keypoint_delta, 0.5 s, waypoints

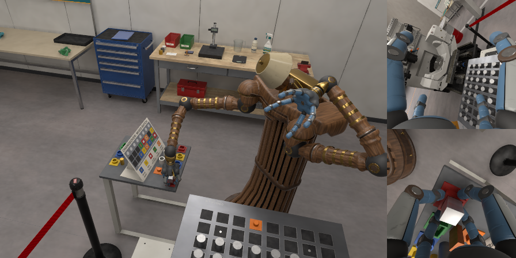R -112 1540 1395, 0 100 0, -88 0 48, 44, tips 0 -31 178, 32 -1 177, 0 32 178, -32 -1 177. L 427 691 1013, -78 28 -56, -52 22 83, 195, tips 0 110 179, 110 0 179, 0 -110 179, -110 0 179. Base. Camera 2346, 2 61 79, 100 -3 0

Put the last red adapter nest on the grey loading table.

R500501500504500497496500502t500498500i501500500m500501500r499500500 L500500500 B500500500
